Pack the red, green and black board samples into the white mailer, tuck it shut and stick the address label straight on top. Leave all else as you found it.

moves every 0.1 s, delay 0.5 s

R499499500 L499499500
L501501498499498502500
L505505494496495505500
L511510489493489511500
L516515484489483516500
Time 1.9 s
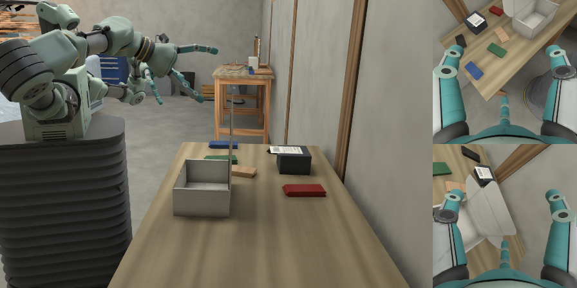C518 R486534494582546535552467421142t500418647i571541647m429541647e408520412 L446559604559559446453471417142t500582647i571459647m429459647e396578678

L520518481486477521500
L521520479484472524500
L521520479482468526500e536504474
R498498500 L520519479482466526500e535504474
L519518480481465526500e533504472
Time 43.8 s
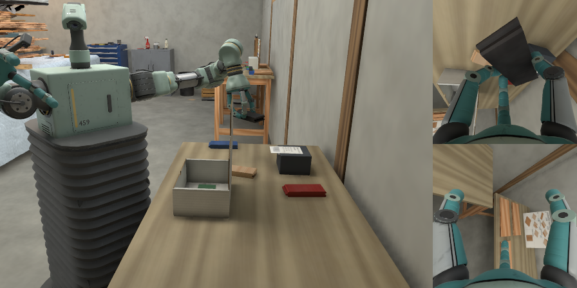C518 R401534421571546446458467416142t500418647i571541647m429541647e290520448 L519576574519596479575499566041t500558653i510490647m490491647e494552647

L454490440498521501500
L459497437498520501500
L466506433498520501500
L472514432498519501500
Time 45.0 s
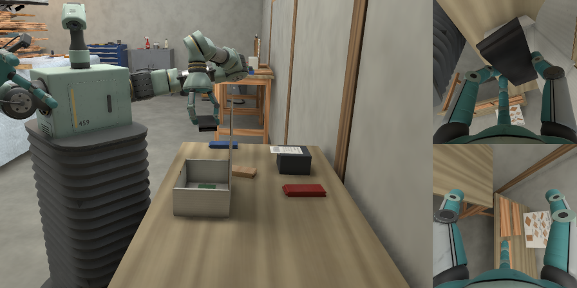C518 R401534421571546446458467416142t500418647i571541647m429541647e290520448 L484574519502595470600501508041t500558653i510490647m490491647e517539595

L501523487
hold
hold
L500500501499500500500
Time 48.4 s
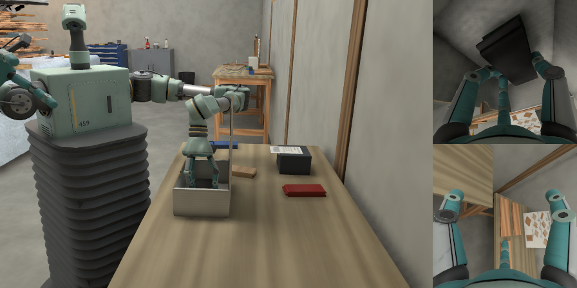C518 R401534421571546446458467416142t500418647i571541647m429541647e290520448 L484616498497594466600500494041t500558653i510490647m490491647e518564580

Lt500502498
Lt500502498
Lt500500498
Lt500499499
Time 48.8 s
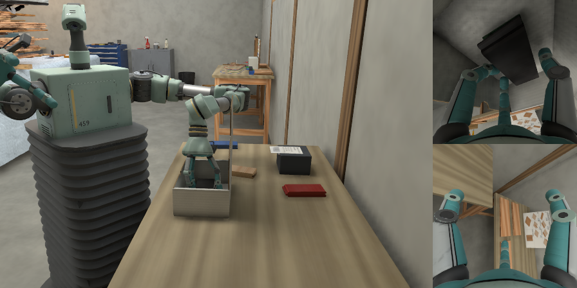C518 R401534421571546446458467416142t500418647i571541647m429541647e290520448 L484616498498594466600500494058t500575650i515490647m485490647e518564580

hold
hold
L499488501
L499475501
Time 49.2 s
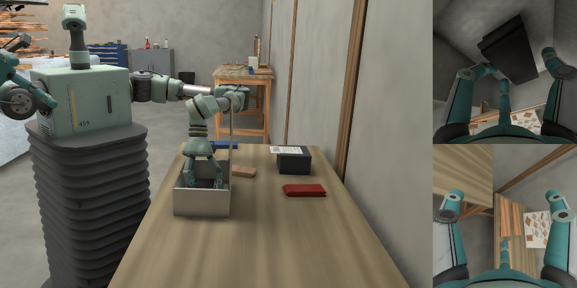C518 R401534421571546446458467416142t500418647i571541647m429541647e290520448 L484616498498594466600500494065t500576647i519488647m481489647e518564580

L498458501
L497446501500501500500
L496437501501503498500
L495432501501506496500
L493427501502509494500
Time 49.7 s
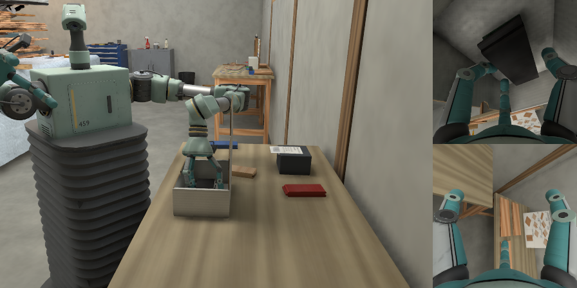C518 R401534421571546446458467416142t500418647i571541647m429541647e290520448 L484615498498594466600500494065t500575647i520488647m480488647e518563579

L492424502503511493500
L490422502504513492500
L490421502504515492500
L492421502504516491500
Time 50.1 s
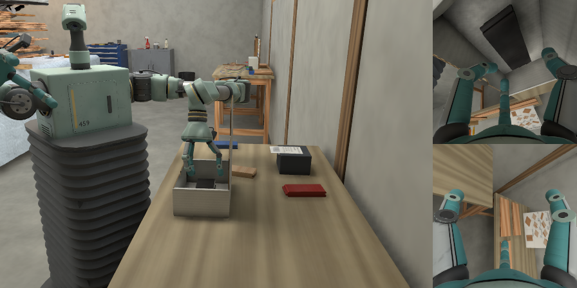C518 R401534421571546446458467416142t500418647i571541647m429541647e290520448 L483600498498594467600500493065t500575647i520488647m480488647e518552578

L498422502505517490500
L509424503505518490500
L522429504506518490500
L539438504506519490500
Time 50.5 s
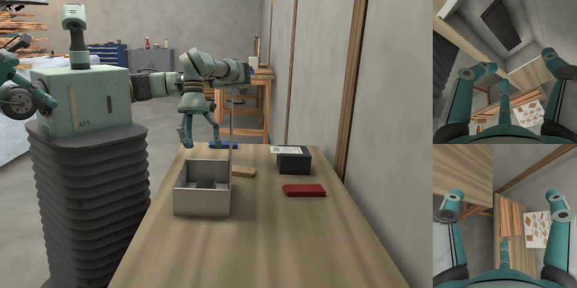C518 R401534421571546446458467416142t500418647i571541647m429541647e290520448 L481580498501595469598493483065t500575647i520488647m480488647e516540574

L554450505507520489500
L565465505507521489500
L572478505508522489500
L576490506508522489500
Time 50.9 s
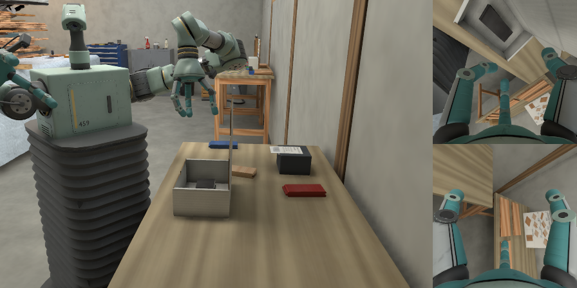C518 R400534421571546446458467416142t500418647i571541647m429541647e290520448 L480556498506596473593485465065t500575647i520488647m480488647e511521571

L577500507509522489500
L575510508509522490500
L573521509509522490500
L567532511509521491500
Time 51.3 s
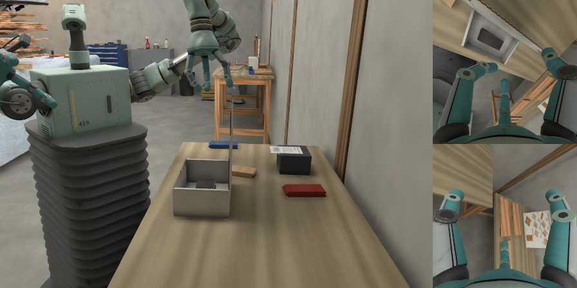C518 R400534421571546446458467416142t500418647i571541647m429541647e290520448 L494539499511597479582479446065t500575647i520488647m480488647e505508575

L562542512510521491500
L554552514510520491500
L546558514510520492500
L538564515510519492500
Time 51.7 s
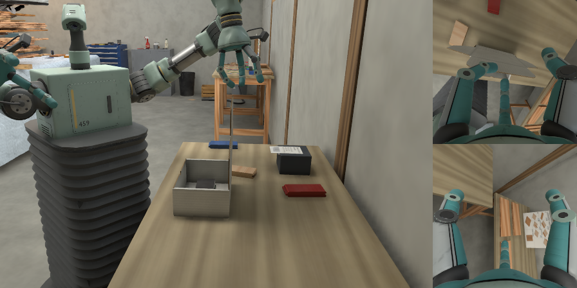C518 R401534421571546446458467416142t500418647i571541647m429541647e290520448 L521538501517597485562478425065t500575647i520488647m480488647e504506575

L532568515510519493500
L528570516509518494500
L526571516509516495500
L525571516508515495500
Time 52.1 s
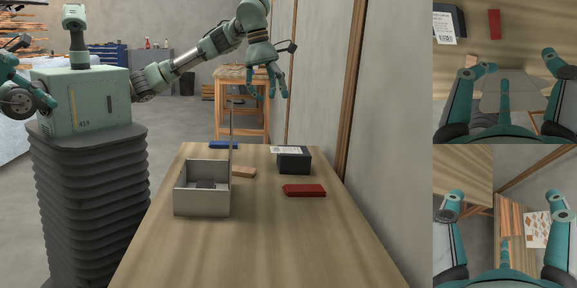C518 R401534421571546446458467416142t500418647i571541647m429541647e290520448 L540551504523597491542482411065t500575647i520488647m480488647e508513576

L524571515508513496500
L523570514507512496500
L522567512506510497500
L519556509504507498500
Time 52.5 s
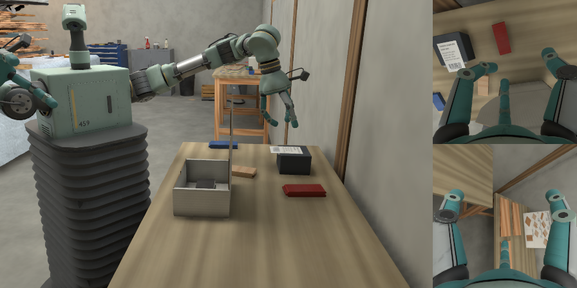C518 R401534421571546446458467416142t500418647i571541647m429541647e290520448 L551572509529596496522489403065t500575647i520488647m480488647e513524579

L515544506
L509527503
hold
hold
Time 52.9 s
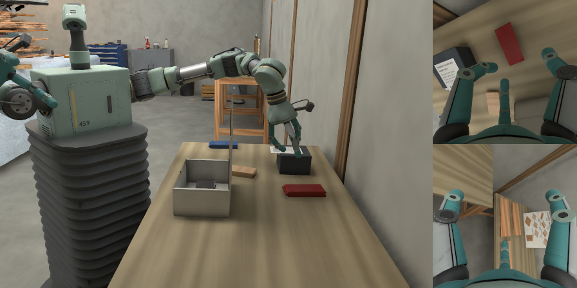C518 R401534421571546446458467416142t500418647i571541647m429541647e290520448 L558595513533595500508497400065t500575647i520488647m480488647e516535580

hold
hold
Lt500496503i497502501m503502501
hold
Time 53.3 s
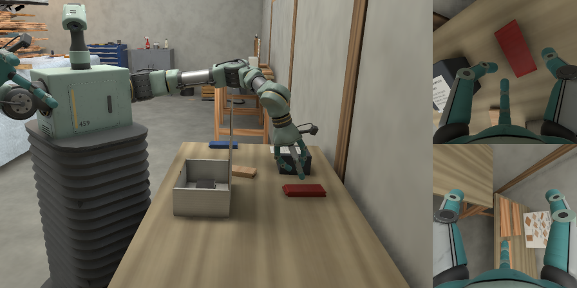C518 R401534421571546446458467416142t500418647i571541647m429541647e290520448 L563608515534594501503500400065t500575647i520488647m480488647e517541579

Lt500498502i497502501m504502501
Lt500504499i496502500m504502500
Lt500505499i496503500m505503500
Lt500505499i495503499m505503499
Lt500503500i495503499m504503499
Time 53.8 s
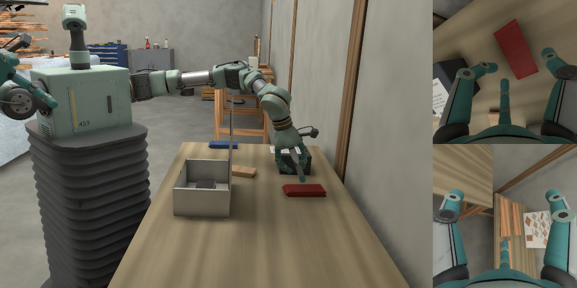C518 R401534421571546446458467416142t500418647i571541647m429541647e290520448 L564609515534594501503500400062t500573648i519489647m481489647e517542579

Lt500504499m503502499
Lt500504499
Lt500505499
Lt500504499
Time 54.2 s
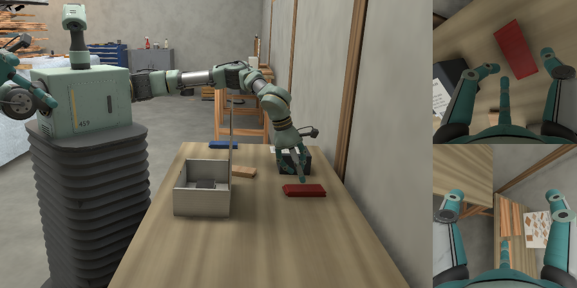C518 R401534421571546446458467416142t500418647i571541647m429541647e290520448 L564609515534594501503500400057t500575648i515491648m485491648e517542579

Lt500505498
Lt500504498
hold
L500500501
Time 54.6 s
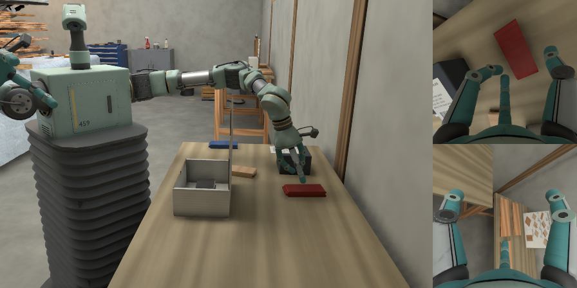C518 R401534421571546446458467416142t500418647i571541647m429541647e290520448 L564609515534594501503500400054t500581647i510494647m490494647e517542579

L502508501
L506517501
L508524501
L510527501
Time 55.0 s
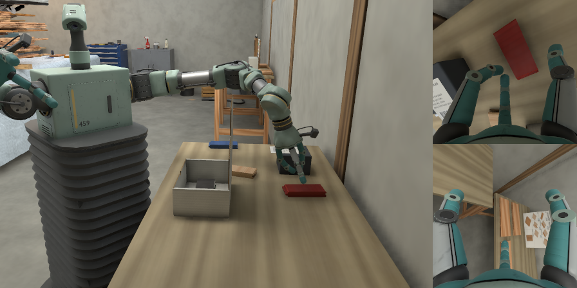C518 R401534421571546446458467416142t500418647i571541647m429541647e290520448 L564609515534594501503500400058t500587645i510494647m490494647e517542579

L509526501
L508523501
L506516501
hold
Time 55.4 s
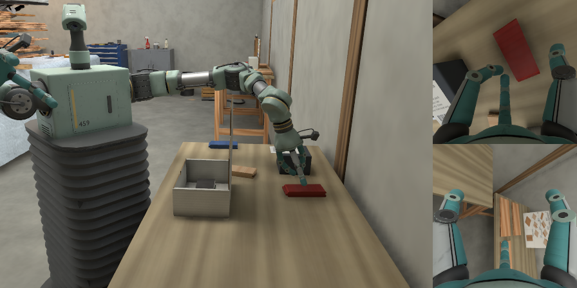C518 R401534421571546446458467416142t500418647i571541647m429541647e290520448 L565613515534594501503500400058t500587645i510494647m490494647e517544578

hold
hold
hold
Lt500499500
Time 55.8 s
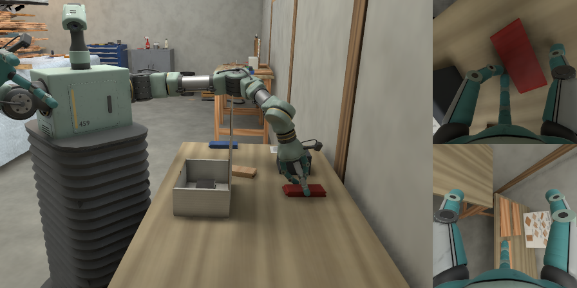C518 R401534421571546446458467416142t500418647i571541647m429541647e290520448 L568620515534594501503500400058t500587645i510494647m490494647e518548577

L499499501t500486506
Lt500486506
Lt500485505
Lt500486504
Lt500488503
Lt500487502
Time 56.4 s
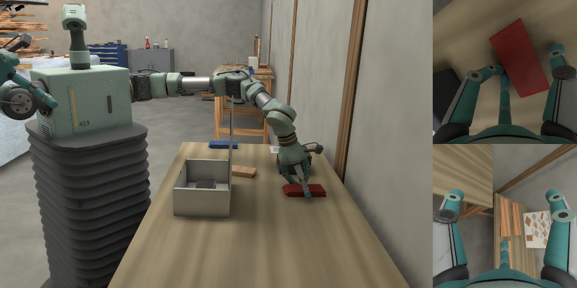C518 R401534421571546446458467416142t500418647i571541647m429541647e290520448 L568622515534594501503500400056t500584646i510494647m490494647e518550576

Lt500488502
Lt500488501i500502499m500502499
Lt500488501i500504499m500504499
Li500507498m499507499
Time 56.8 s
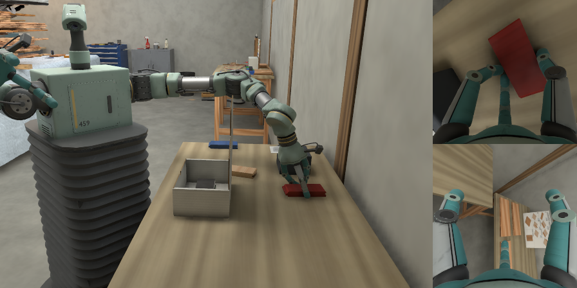C518 R401534421571546446458467416142t500418647i571541647m429541647e290520448 L568622515534594501503500400045t500567652i510494647m490494647e518550576

Lt500488500i499508497m501508498
Li498509497m502509498
hold
L499497501
L499487501
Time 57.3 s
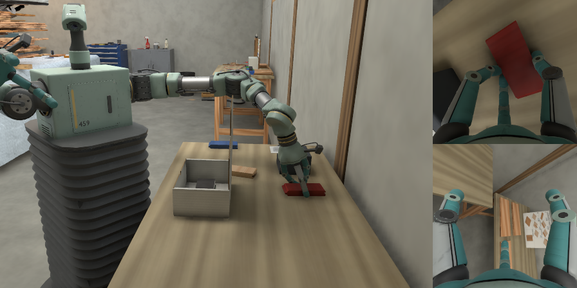C518 R401534421571546446458467416142t500418647i571541647m429541647e290520448 L568622515534594501503500400042t500560653i510491647m490491647e518550576

L499475500
L497458500
L493445499
L485437497
L477437496
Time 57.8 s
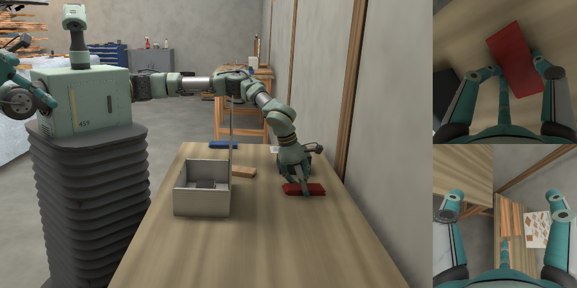C518 R401534421571546446458467416142t500418647i571541647m429541647e290520448 L568622515534594501503500400041t500560653i510492647m490492647e518550576

L475445495
L477457496
L485473497
L492486499
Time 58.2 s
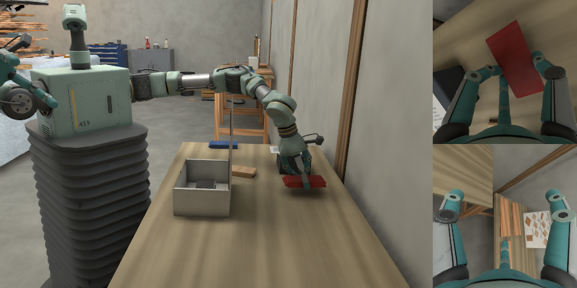C518 R401534421571546446458467416142t500418647i571541647m429541647e290520448 L567610514534594501503500400041t500560653i510492647m490492647e517542577

hold
hold
L499498501
hold
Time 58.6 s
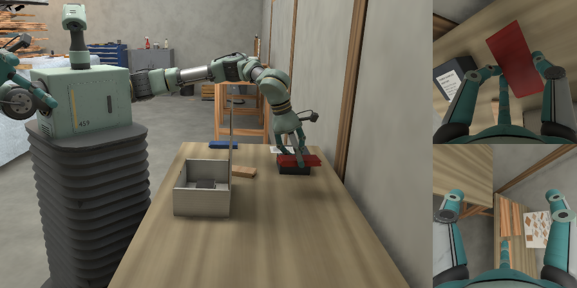C518 R401534421571546446458467416142t500418647i571541647m429541647e290520448 L561595513534594501503500400041t500560653i510492647m490492647e516534579

hold
B500497506
B500492516
B500485530
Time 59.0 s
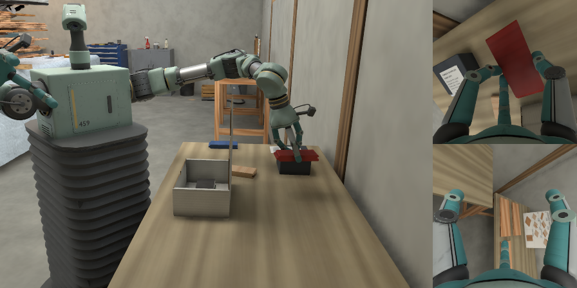C518 R401534421571546446458467416142t500418647i571541647m429541647e290520448 L559592513534594501503500400041t500560653i510492647m490492647e515532578

B501479543
B501473554
B502468564
B502464571
B502462578
B502460582
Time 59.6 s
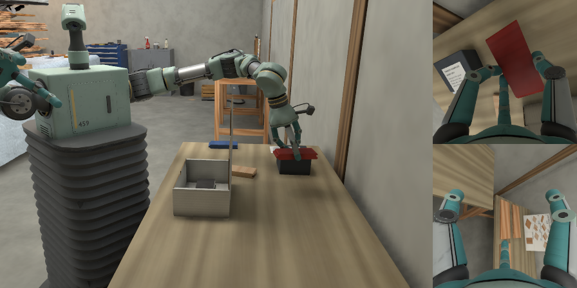C518 R406534420573546450462467414142t500418647i571541647m429541647e294520439 L559592520534594503508500400041t500560653i510492647m490492647e510532585

B503459585
B503459584
B503460582
B502462577
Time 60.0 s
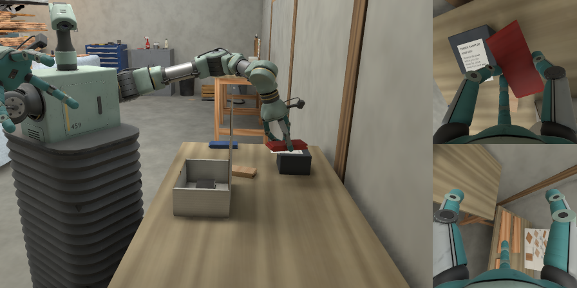C518 R421534417581546464479467408142t500418647i571541647m429541647e309520414 L553592543533594509526500403041t500560653i510492647m490492647e493532598

B502465571
B502469562
B501474553
B501480542
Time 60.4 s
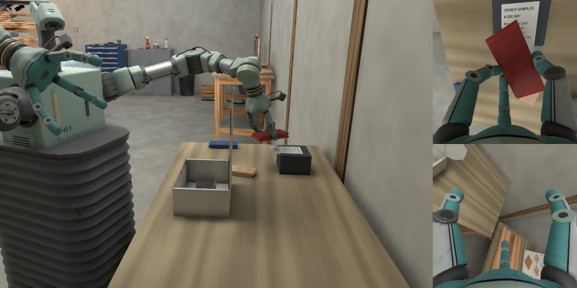C518 R441534417587546484500467406142t500418647i571541647m429541647e333520389 L541592570530594516548500412041t500560653i510492647m490492647e469532611

B500486530
B500492516
hold
hold
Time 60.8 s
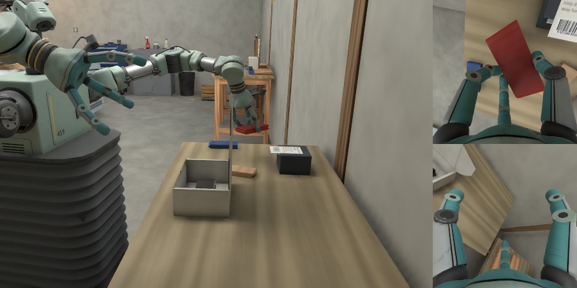C518 R455534420589546499517467407142t500418647i571541647m429541647e351520376 L527592588527594521562500422041t500560653i510492647m490492647e453532615

hold
hold
hold
hold
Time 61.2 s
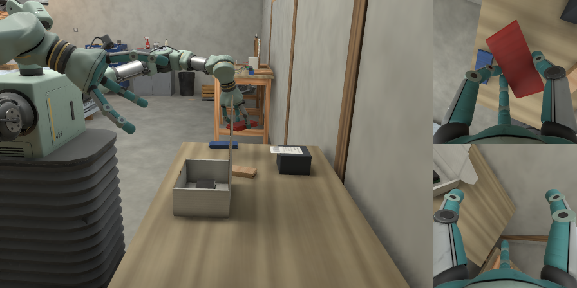C518 R463534423588546508525467409142t500418647i571541647m429541647e363520369 L519592597524594523569500428041t500560653i510492647m490492647e442532617

hold
hold
L492498492500504501500
L484497481500508502500
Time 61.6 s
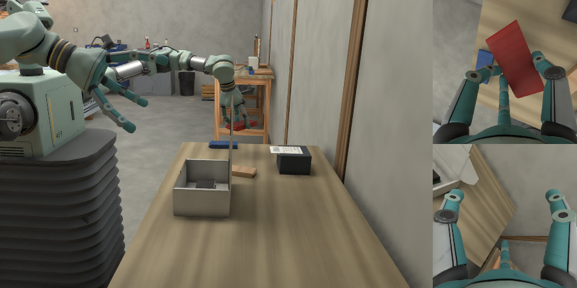C518 R463534424588546508525467409142t500418647i571541647m429541647e362520369 L519592598524594523569500428041t500560653i510492647m490492647e442532617

L474496466499516505500
L466495454499524507500
L461495446498532508500
L460495442498538509500
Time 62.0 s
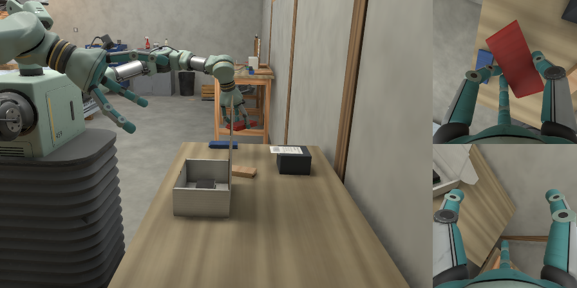C518 R463534423588546508525467409142t500418647i571541647m429541647e362520369 L519592597524594523569500427041t500560653i510492647m490492647e442532617

L461495441497542508500
L464496440497544508500
L467496441496546507500
L471496441496547506500
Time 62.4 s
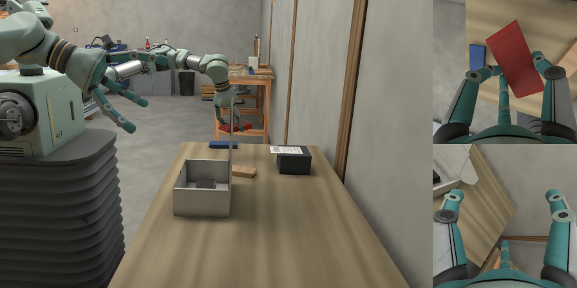C518 R463534423588546508525467409142t500418647i571541647m429541647e362520369 L510591585523596518552503414041t500560653i510492647m490492647e441530618

L475497441496547504500
L480498440495547502500
L486499439494546501500
L491500437494547499500
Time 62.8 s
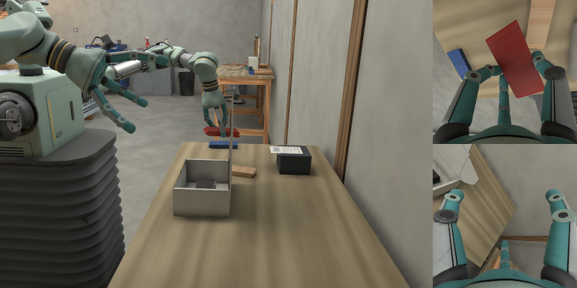C518 R463534423588546508525467409142t500418647i571541647m429541647e362520369 L499590566520598505508504400041t500560653i510492647m490492647e441528616

L495500435493547498500
L498499432493546496500
L501498430492545495500
L503497428493542493500
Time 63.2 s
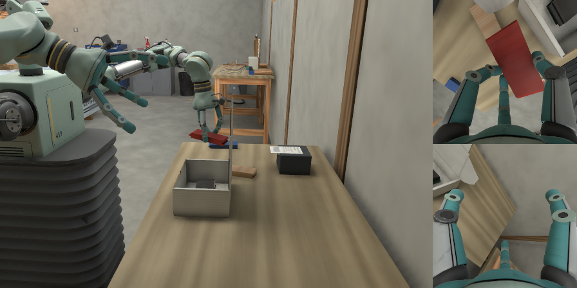C518 R463534423588546508525467409142t500418647i571541647m429541647e362520369 L492590547516598492459499409041t500560653i510492647m490492647e445528611

L506496428493538493500
L508498432493532493500
L507505446495523495500
L505513463496514497500
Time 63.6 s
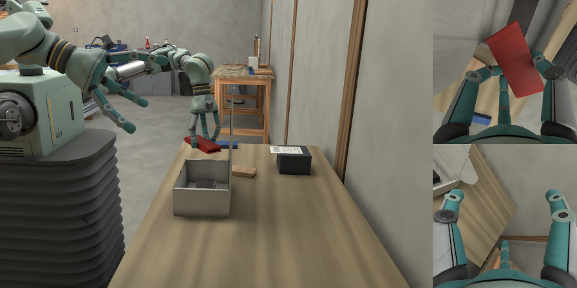C518 R463534423588546508525467409142t500418647i571541647m429541647e362520369 L492590526511597478420495440041t500560653i510492647m490492647e452530601

L502512481498507498500
hold
hold
L499500500
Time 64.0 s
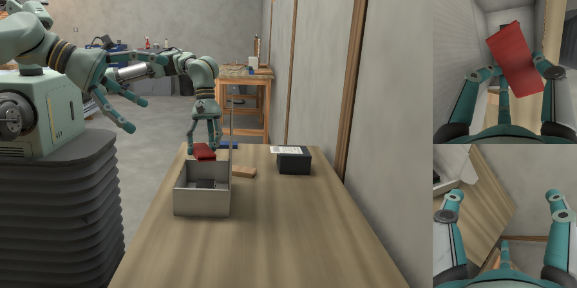C518 R463534423588546508525467409142t500418647i571541647m429541647e362520369 L494590504507595469404498473041t500560653i510492647m490492647e458533586

hold
hold
hold
hold
